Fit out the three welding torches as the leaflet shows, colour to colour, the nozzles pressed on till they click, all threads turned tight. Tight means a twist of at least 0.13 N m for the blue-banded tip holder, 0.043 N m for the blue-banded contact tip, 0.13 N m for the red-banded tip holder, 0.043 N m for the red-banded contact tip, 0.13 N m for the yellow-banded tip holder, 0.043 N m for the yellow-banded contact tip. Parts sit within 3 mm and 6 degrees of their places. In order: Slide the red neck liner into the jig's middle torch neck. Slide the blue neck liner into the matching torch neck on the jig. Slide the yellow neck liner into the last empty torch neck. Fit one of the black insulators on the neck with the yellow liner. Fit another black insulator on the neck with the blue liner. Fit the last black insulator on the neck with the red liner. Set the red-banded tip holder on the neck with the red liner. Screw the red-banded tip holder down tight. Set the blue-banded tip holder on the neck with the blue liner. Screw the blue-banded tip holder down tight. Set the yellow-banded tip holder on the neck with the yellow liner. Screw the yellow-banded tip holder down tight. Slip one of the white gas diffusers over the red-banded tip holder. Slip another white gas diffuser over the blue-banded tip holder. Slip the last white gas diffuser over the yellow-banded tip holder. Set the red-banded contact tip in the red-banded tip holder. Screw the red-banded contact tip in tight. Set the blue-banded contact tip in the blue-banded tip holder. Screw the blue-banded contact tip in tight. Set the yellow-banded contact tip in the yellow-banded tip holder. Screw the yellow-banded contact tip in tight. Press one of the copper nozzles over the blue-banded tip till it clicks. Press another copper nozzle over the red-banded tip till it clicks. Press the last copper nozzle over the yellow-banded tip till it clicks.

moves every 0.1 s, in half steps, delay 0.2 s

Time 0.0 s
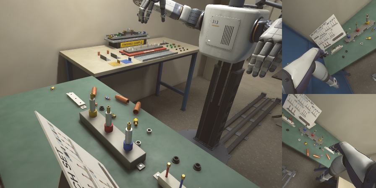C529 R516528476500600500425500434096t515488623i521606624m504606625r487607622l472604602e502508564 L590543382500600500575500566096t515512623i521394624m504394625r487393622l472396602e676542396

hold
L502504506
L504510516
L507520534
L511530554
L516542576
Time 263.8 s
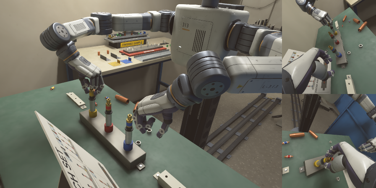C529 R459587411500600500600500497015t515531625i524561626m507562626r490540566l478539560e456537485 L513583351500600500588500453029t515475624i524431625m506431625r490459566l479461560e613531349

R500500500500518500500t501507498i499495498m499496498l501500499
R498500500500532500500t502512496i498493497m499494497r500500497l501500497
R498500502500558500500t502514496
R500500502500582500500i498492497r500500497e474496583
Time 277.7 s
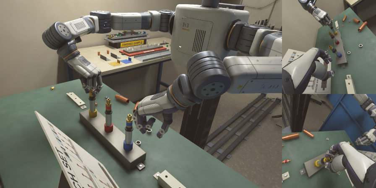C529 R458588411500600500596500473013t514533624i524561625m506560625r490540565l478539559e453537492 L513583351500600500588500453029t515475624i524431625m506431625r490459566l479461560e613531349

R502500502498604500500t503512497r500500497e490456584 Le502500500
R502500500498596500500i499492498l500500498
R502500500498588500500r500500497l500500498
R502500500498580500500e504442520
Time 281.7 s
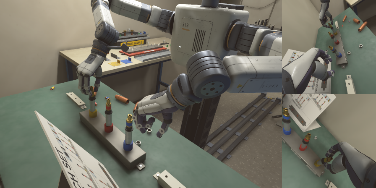C529 R459588412500600501453501412020t515529624i524564625m507565625r490541563l479539557e452512510 L513583352500600500588500453029t515475624i524431625m506431625r490459566l479461560e613531349

R496498498498434498500e488548516
R498500498498430498500e484580512
R498502500498424500500l500500501e486594500
R498502500500418500500e494596480 Le500494500
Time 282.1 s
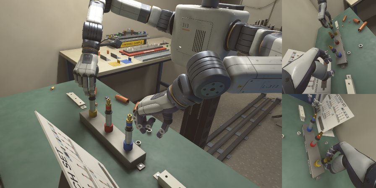C529 R459588412500600501496501400020t515529624i524564625m507565625r490541565l478539559e451516514 L513583351500600500588500453029t515475624i524431625m506431625r490459566l479461560e613531349

R498500500500408500500
R500502500500398500500
R500498498500388500500
R500502498500388500500
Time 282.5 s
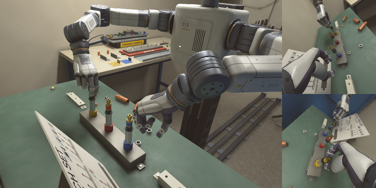C529 R458588412500600500555500417020t515529624i524564625m507565625r490541566l478539560e450534511 L513583352500600500588500452029t515475624i524431625m506431625r490459566l479461560e613530349

R500500496500400500500
R500500498500422502500e526486415
R500498500502456502500
R498498500502482502500
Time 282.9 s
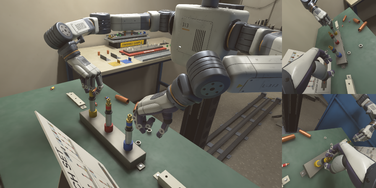C529 R458588411501600499597499477020t515529624i524564625m507565625r490541566l478539560e454539491 L513583351500600500588500453029t515475624i524431625m506431625r490459566l479461560e613530349

hold
R498500500500500502500
hold
hold
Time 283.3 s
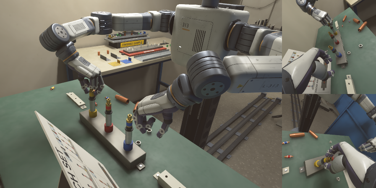C529 R458588411501600500600499497020t515529624i524564625m507565625r490541566l478539560e456537485 L513583352500600500588500453029t515475624i524431625m506431625r490459566l479461560e613530349

Rt500504500i500495500m500496500
hold
R500500500500502500500t500504500i500495500m500496500
R500500500500504500500t500501500i500499500m500496500
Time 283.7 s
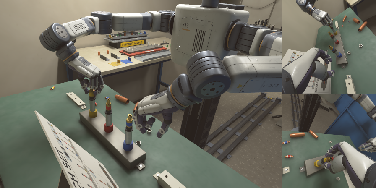C529 R458588411500600500600500496019t515530624i524563625m507564625r490541566l478539560e456537485 L513583351500600500588500453029t515475624i524431625m506431625r490459566l479461560e613530349

R500500500500510500500t500505498i499497499m499498499l501500499
R500500500500518500500t501513496i498493498m499495498r500500497l501500497
R500500500500532500500t501516495i498492497m499494497
R500500500500546500500t502512497i499494498m500496498e483494546
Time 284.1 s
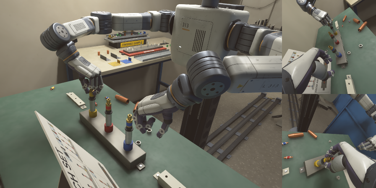C529 R458588411500600500600500492013t515532624i524560626m506561625r490541566l479539559e456537486 L513583351500600500588500453029t515475624i524431625m506431625r490459566l479461560e613530349

R500500500500558500500i499493497m500496498r499500497l500500498
R500500500500564500500i499493498l501500498
R502500500500568500500r500500497l501501498
R502500502498568500500r500501497l500501498
